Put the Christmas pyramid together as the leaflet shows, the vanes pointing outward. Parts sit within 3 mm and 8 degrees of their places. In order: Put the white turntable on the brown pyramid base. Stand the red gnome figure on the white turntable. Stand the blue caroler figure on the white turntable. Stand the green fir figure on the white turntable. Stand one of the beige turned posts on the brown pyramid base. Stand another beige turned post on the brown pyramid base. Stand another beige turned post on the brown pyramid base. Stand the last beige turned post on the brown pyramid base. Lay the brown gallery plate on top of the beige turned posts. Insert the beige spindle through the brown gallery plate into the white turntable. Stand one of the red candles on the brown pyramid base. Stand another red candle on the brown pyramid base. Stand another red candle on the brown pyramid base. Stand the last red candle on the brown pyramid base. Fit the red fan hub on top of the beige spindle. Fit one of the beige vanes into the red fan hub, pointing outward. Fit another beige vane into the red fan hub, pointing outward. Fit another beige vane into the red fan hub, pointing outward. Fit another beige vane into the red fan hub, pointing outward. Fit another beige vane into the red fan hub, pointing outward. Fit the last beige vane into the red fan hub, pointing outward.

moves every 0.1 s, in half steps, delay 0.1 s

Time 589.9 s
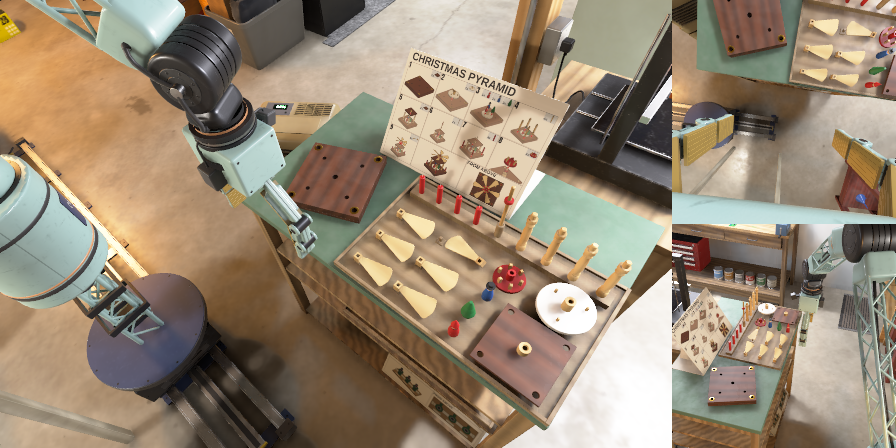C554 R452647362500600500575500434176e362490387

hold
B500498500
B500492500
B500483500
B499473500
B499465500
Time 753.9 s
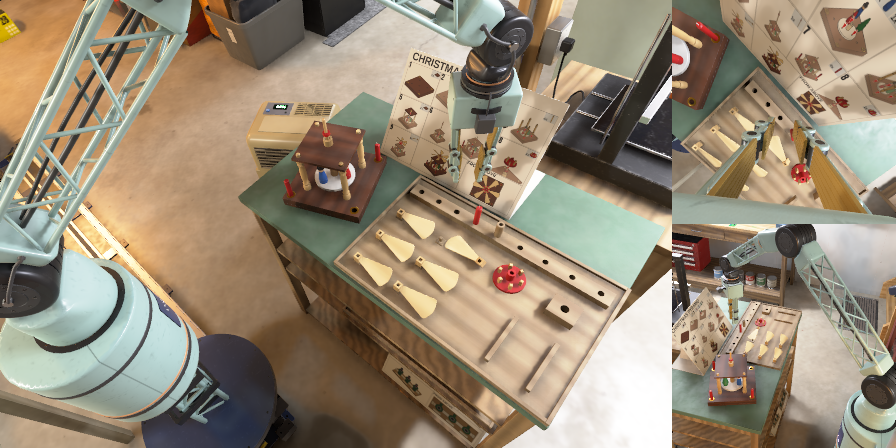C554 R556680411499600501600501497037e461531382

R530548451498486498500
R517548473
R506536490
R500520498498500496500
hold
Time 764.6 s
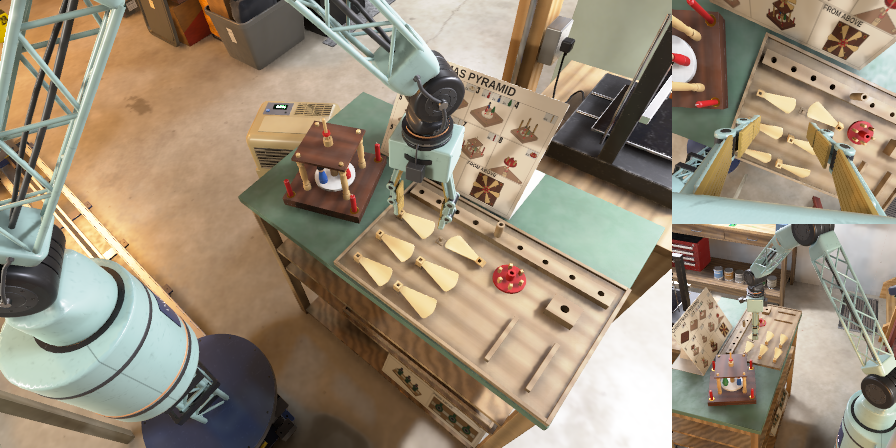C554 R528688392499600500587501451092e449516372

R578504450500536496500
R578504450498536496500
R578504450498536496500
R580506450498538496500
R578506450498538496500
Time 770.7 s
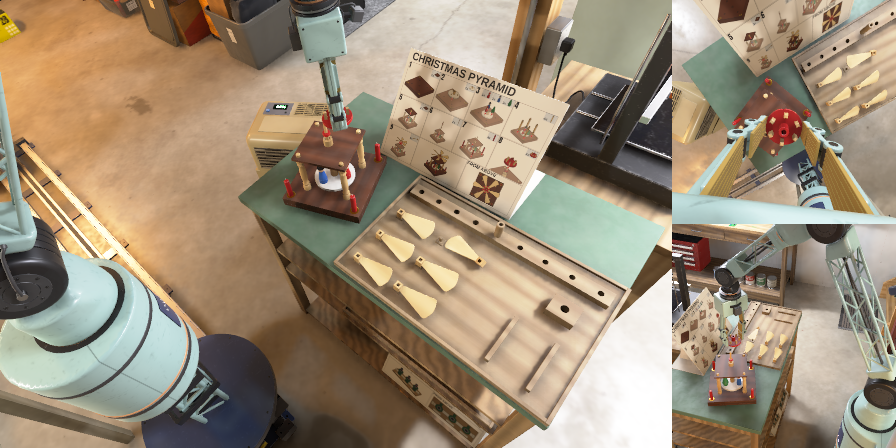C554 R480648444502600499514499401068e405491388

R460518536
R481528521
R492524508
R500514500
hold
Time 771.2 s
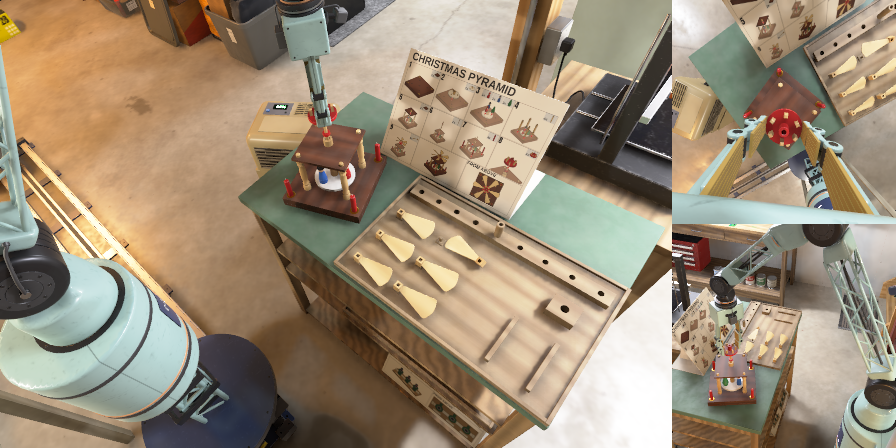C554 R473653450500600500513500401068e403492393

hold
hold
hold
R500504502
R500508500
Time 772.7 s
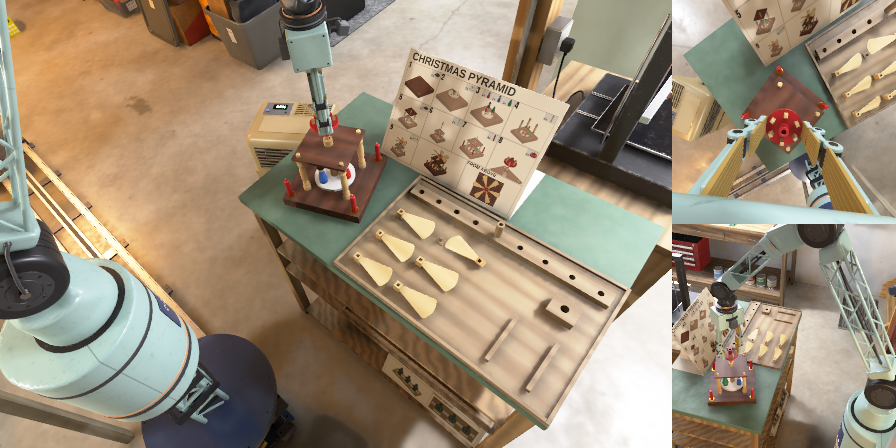C554 R473659450499600500513500401068e406494395

R500510500
R500510500
R500512500
R500512500
R500512500
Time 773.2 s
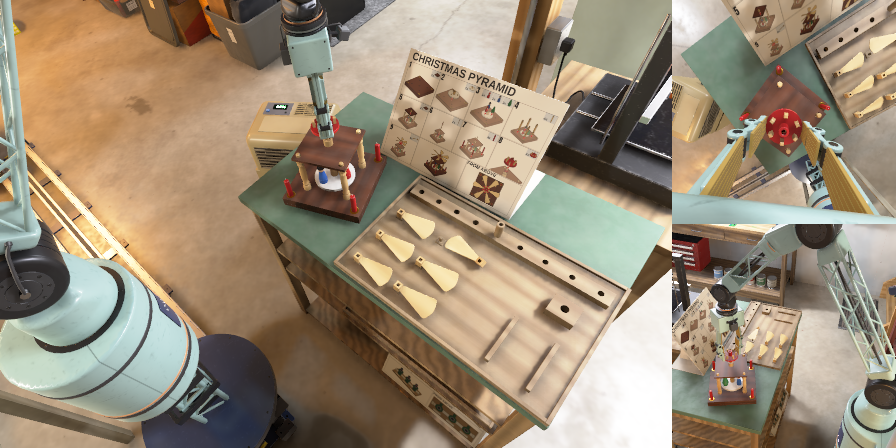C554 R473662450499600500513500401068e407495396

R498510500
R500512500
R500512500
R500510500
R500508500
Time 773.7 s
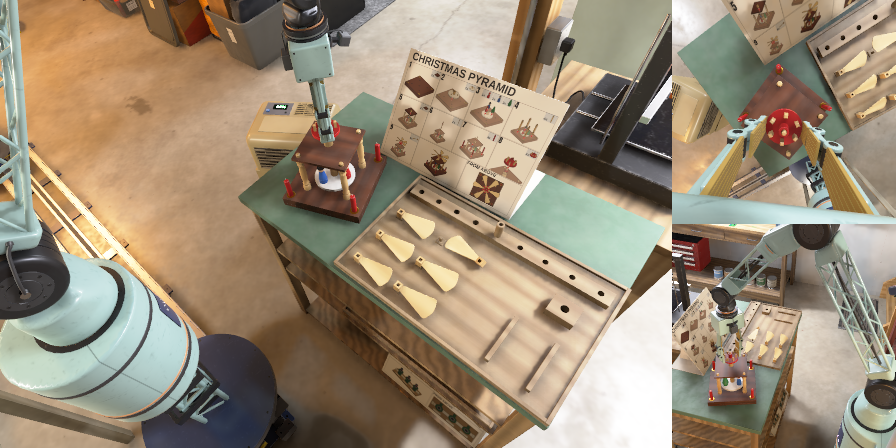C554 R473665450499600500513500401068e408496397

hold
hold
R500500500
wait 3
R500500500500500500513
hold
hold
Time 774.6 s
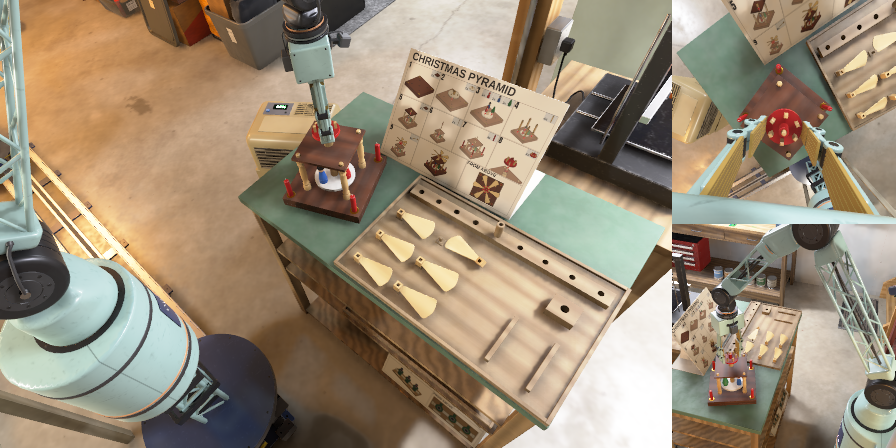C554 R473665450500600500513500401073e409497397

hold
R500496500
R500484500
R500462500
R500434500
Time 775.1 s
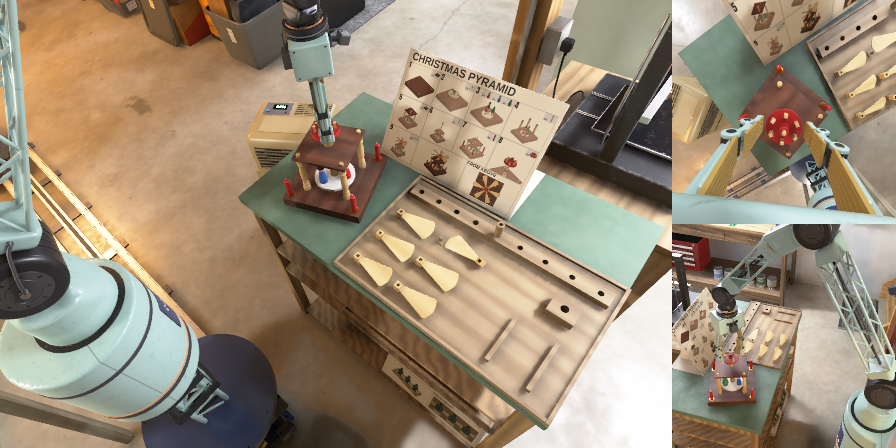C554 R473663450500600500513500401081e408496397

R502412494500502500500
R507402482500508500500
R514416465498514500460
R523450445498522502460
R529482435498528502460
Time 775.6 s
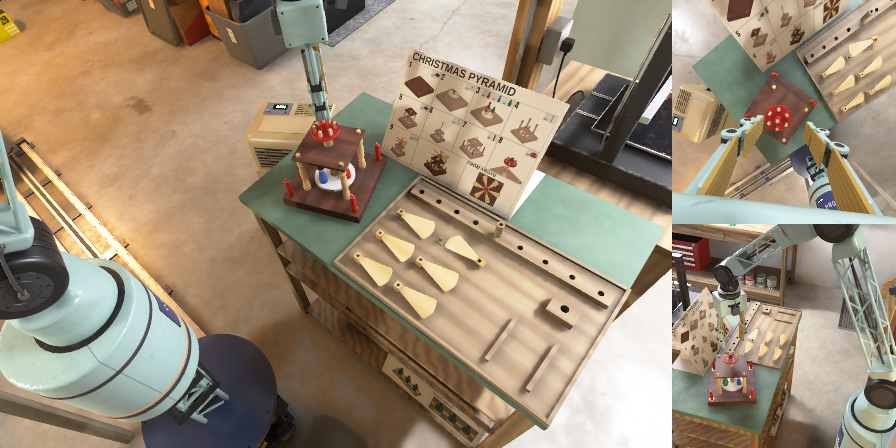C554 R475640443501600500503500400069e398488385

R527508435498528502466
R522520447498524500500
R520524457498520500500
R522528457498520500500
R534538450498524498500
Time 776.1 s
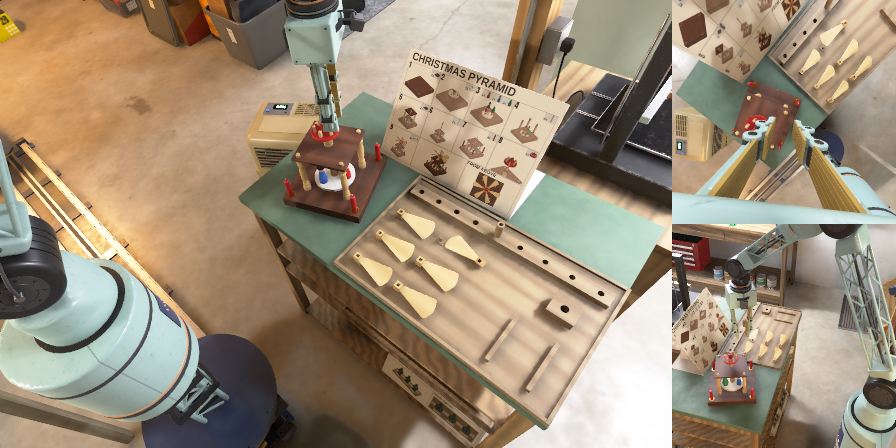C554 R481644430499600501483501401035e401488380

R546546448498530498500
R554548453498532498500
R554542465498530498500
R547532478498522498500
R543528488498518498500
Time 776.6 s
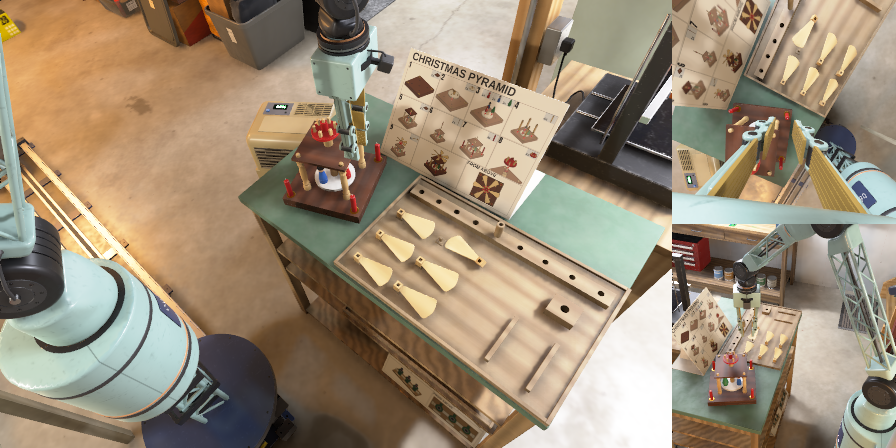C554 R495656418499600500456500410035e416494379

R546534490500520496500
R556548489500522496500
R561568487500524498500
R562586489500524498500
R552600490500520496500
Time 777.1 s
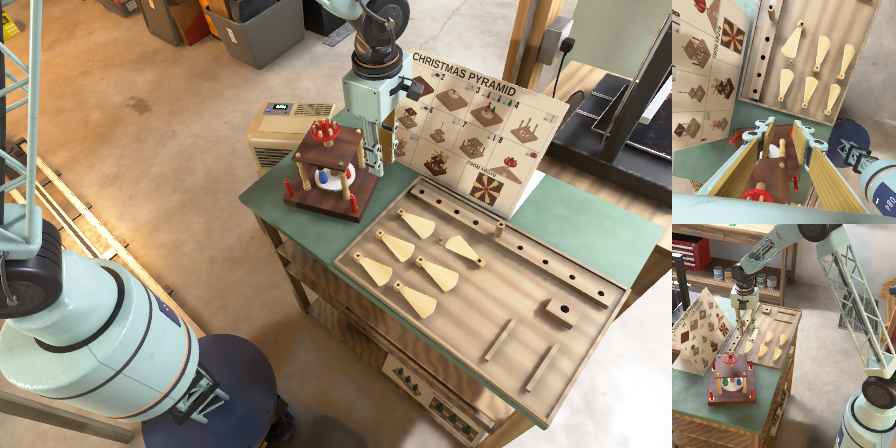C554 R507668416498600500441499420035e427501381

R540604490500516496500
R526606495500510496500
R516602497500506496500
R508586500
R504568500
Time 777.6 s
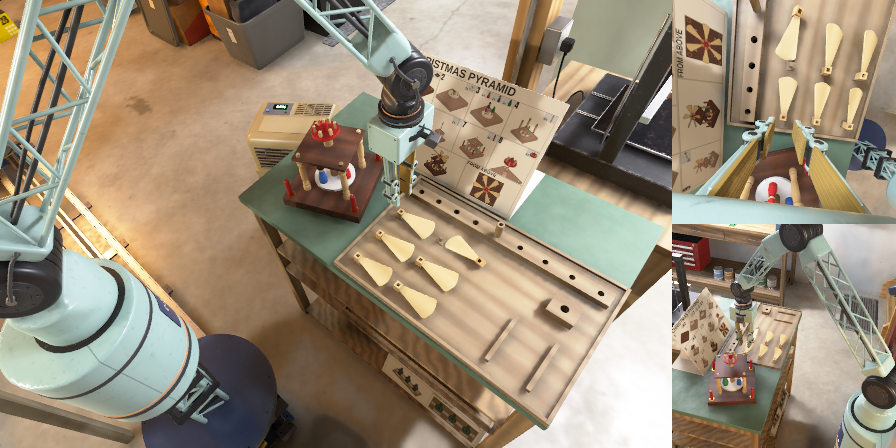C554 R515695414498600500432498427035e447518386

R500544500
R498524500
R500508502
R500502502500502498500
R500500500
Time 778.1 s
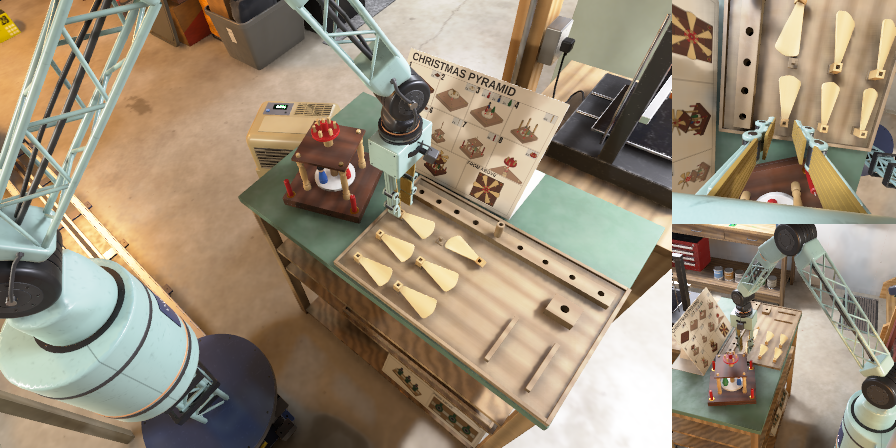C554 R516704414500600500432499427035e452524388

hold
R500502500
R500510500
R500516500
R498524500
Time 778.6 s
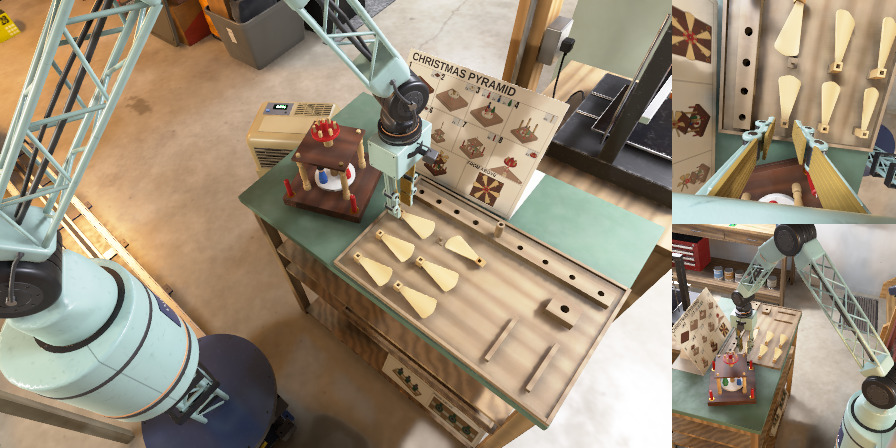C554 R516706414500600500431500427035e453525388

R498524500
R500520500
R500510500
R500504500
hold
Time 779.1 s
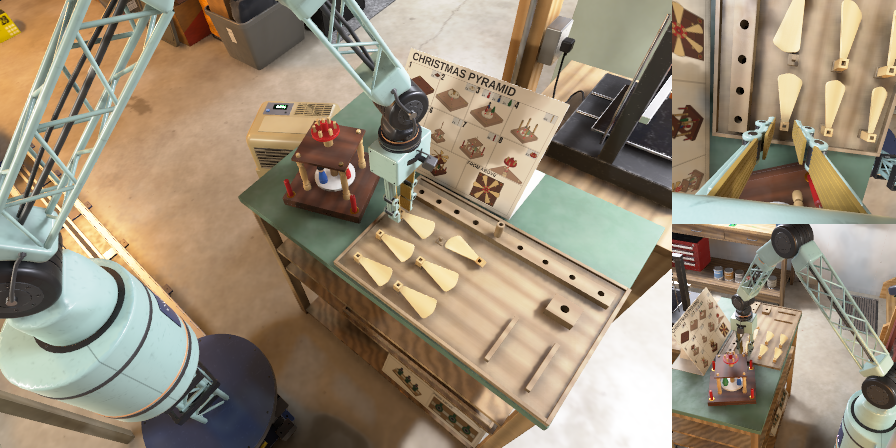C554 R516710414500600500431500427035e455527389

hold
R500500500500500500471
hold
hold
hold
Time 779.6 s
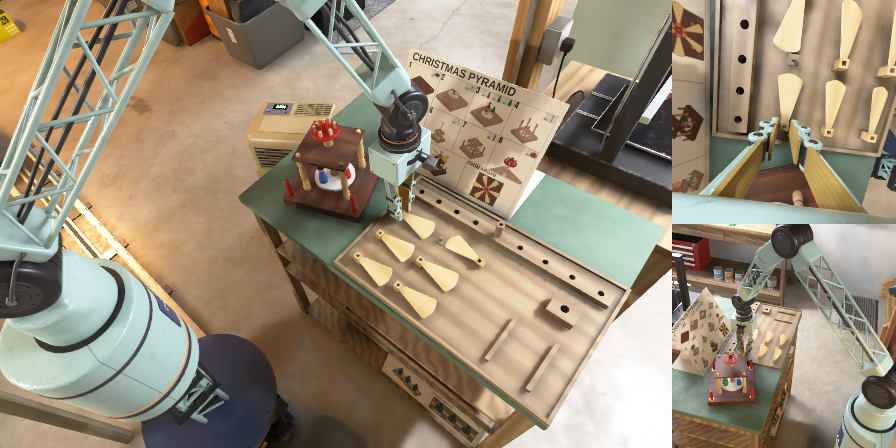C554 R516710414500600500431500427016e455527389

hold
hold
R500494500
R500480500
R500458500
R500430500
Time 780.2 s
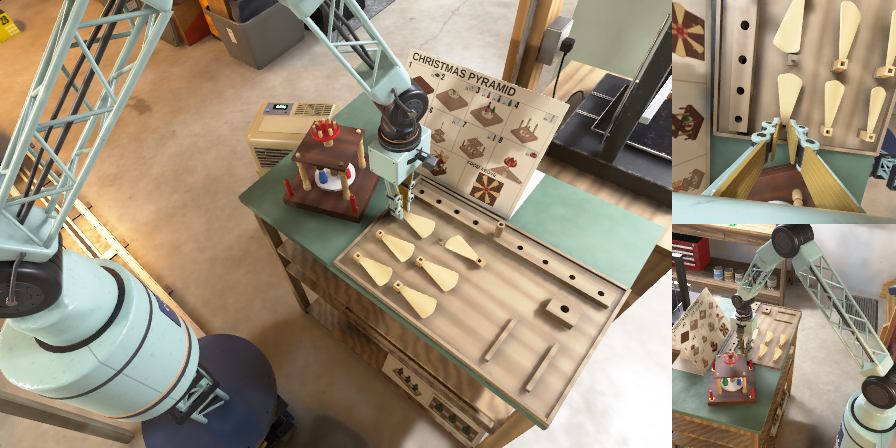C554 R516707414500600500431500427015e452525388

R496408502500498500500
R490394508500494500500
R485392517500490502500
R477392525500484502500
R470398535498476502500
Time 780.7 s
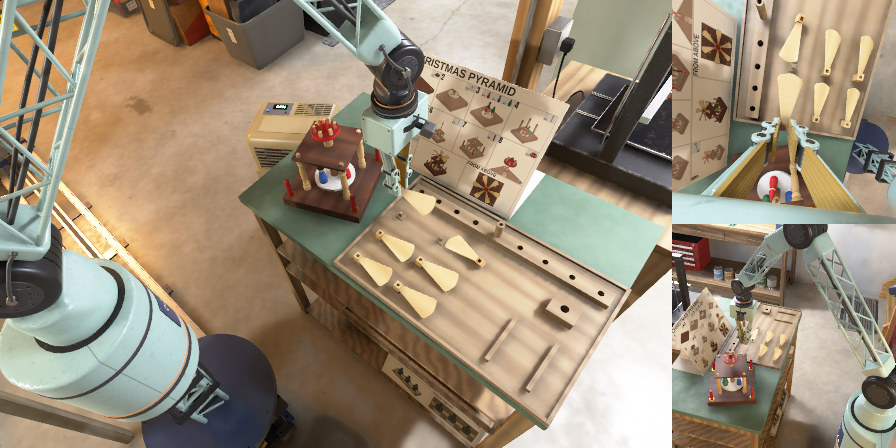C554 R513681416502600500435501424015e436509384

R460408546498470502500
R454420554498464502500
R451436556500462502500
R449450558500460502500
R447462559500460502500
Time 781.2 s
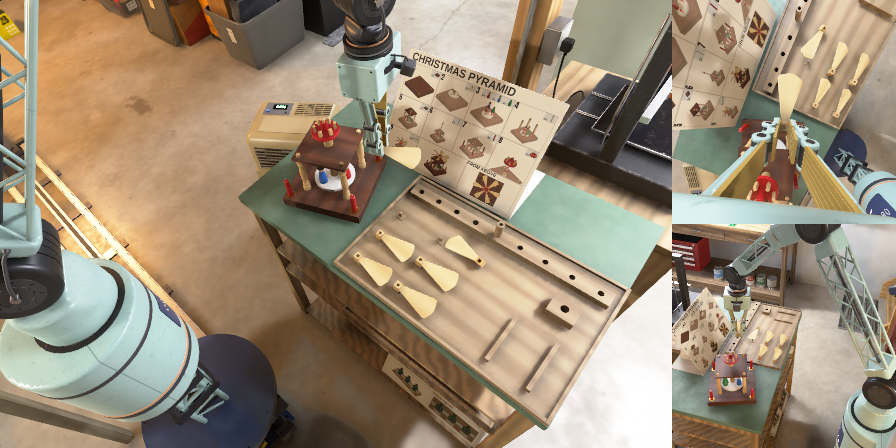C554 R502660429503600500461501408015e419498386

R447466559500460502500
R447468559500460502500
R449472558500462502500
R450478554500464502500
R458488546500468502500
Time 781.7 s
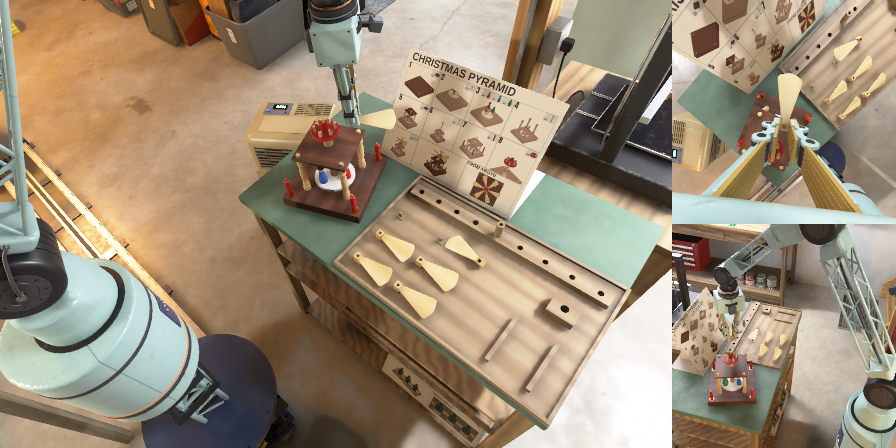C554 R488651444503600499496499400015e408494391

R468506536502474502500
R479522525502484502500
R491526512
R496520502502498502500
R500510498
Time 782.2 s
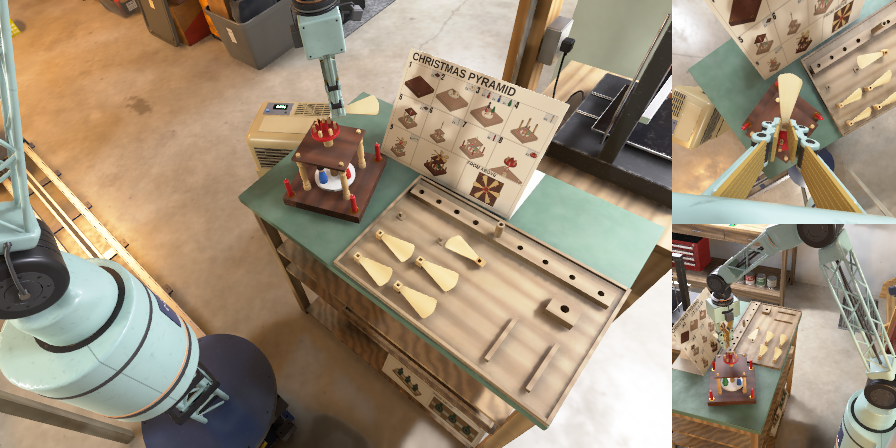C554 R482654451503600500512499401015e408495395

hold
hold
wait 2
R496502500
R492502500500500498500
R488502499
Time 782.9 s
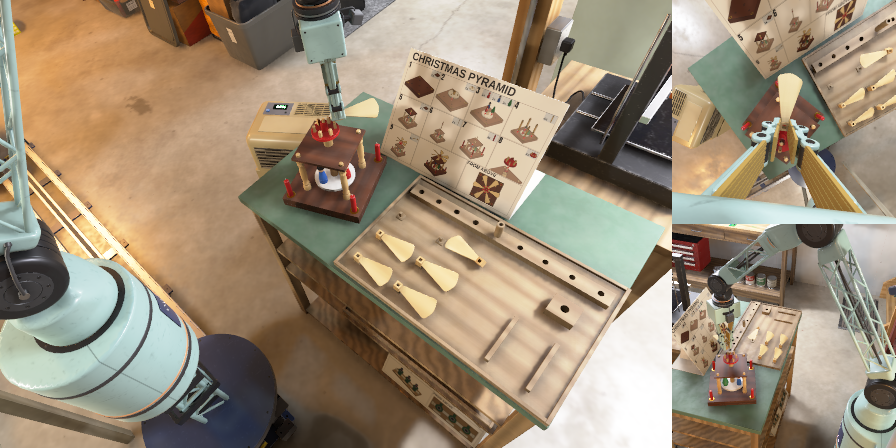C554 R481655451502600500513500401015e408495395

R488500499498498498500
R488502499
R490504500
R492506500
R494508500
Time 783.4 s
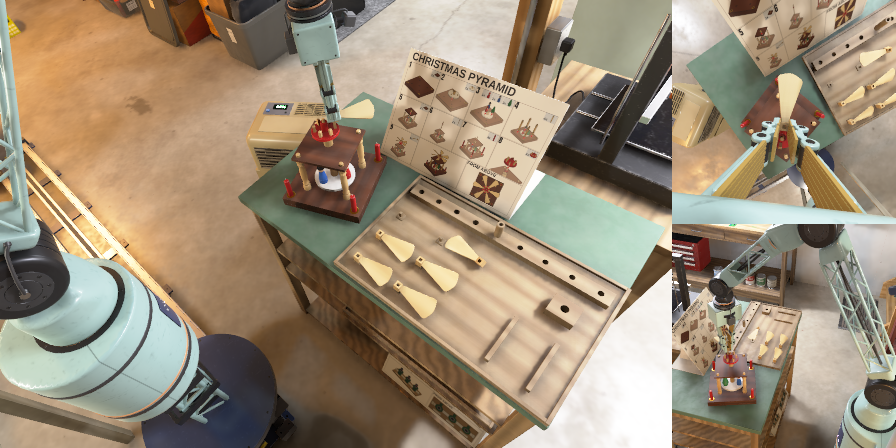C554 R478656451504600500513499401015e406494395

R496510500
R500510500
R500510500
R500508498
hold
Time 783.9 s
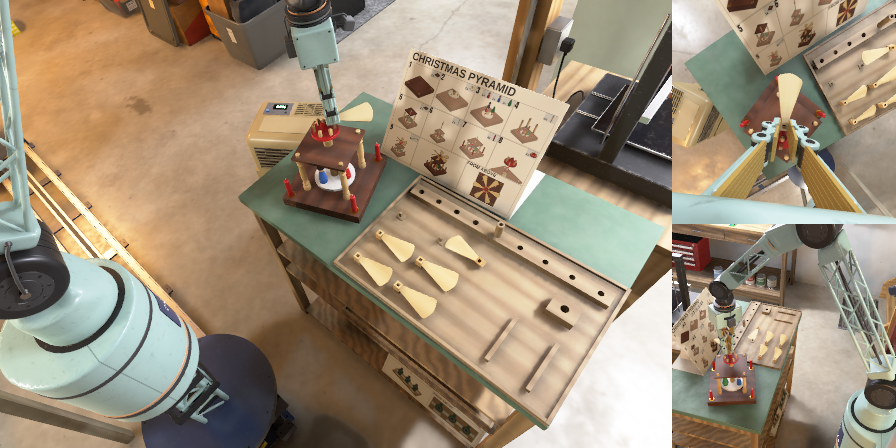C554 R478658451503600500514499401015e407495396

hold
hold
R500500500500498500510
R500500500500498500505
R500500500500500500500
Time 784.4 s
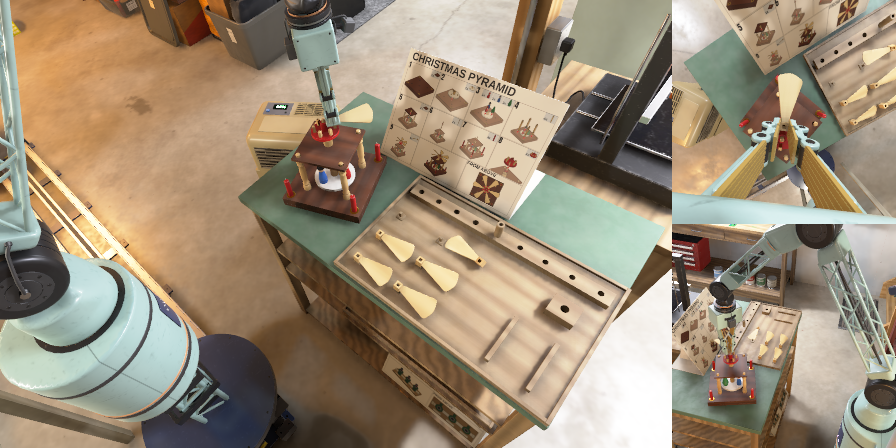C554 R478659451504600500514499401015e407495396

hold
R500498502
R500492500
R504486500
R510484500500500504500
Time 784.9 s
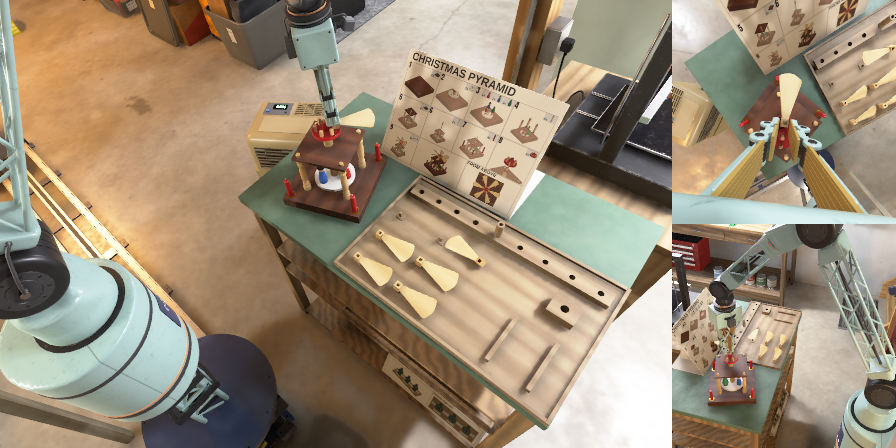C554 R478658451504600500514499401020e406495395

R512488501500500508500
hold
hold
hold
R502500500500500500488
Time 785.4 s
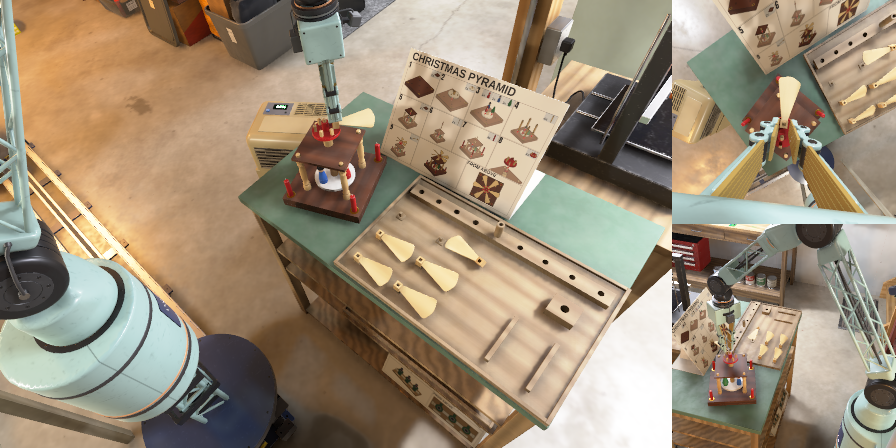C554 R480656451500600500514500401020e408495395

hold
hold
hold
hold
hold
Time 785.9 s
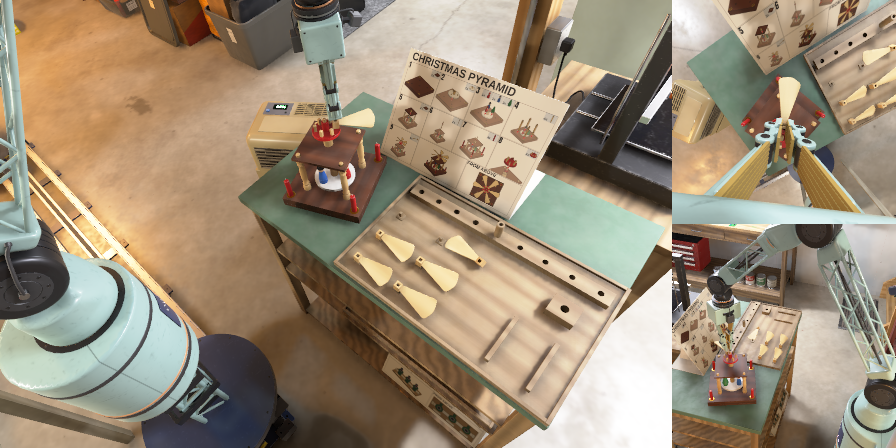C554 R480655451500600500514500401007e408495395

R500504500
R500510500
R500514500
R500516500
R500514500
R500510500
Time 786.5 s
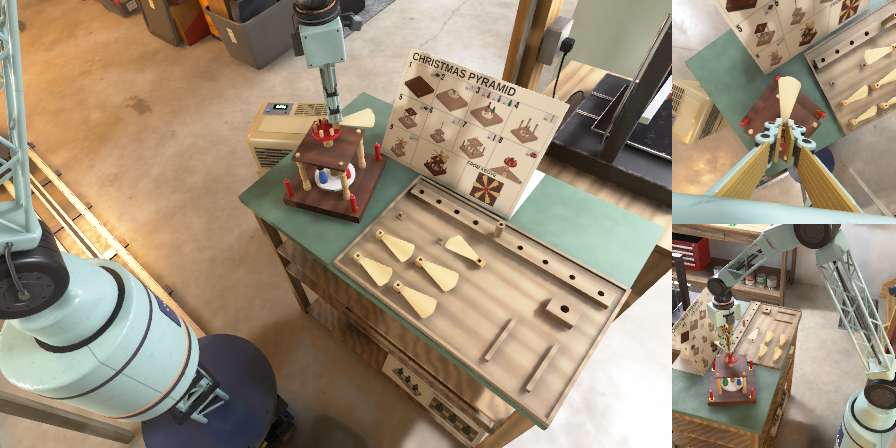C554 R480658451500600500514500401007e410497396

R500506500
hold
hold
hold
R498488500
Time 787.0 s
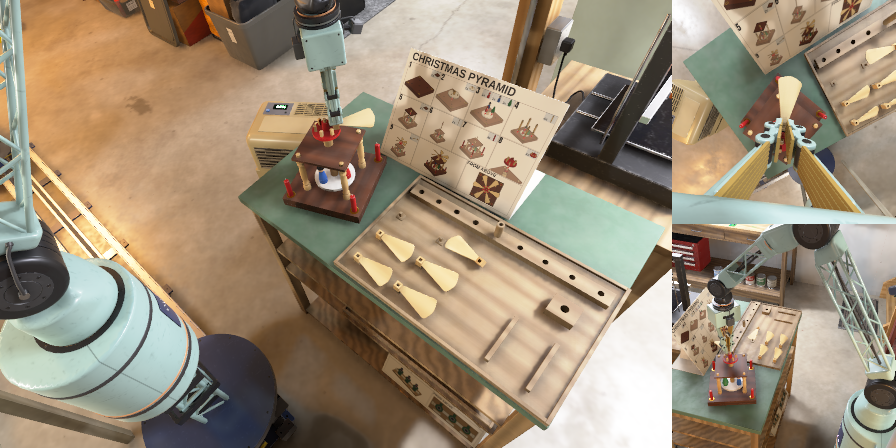C554 R480659451500600500514500401007e410497396

R500474498500502500500
R505462488500506500500
R511462473500512500529
R518480455500522500500
R525500439500530500500
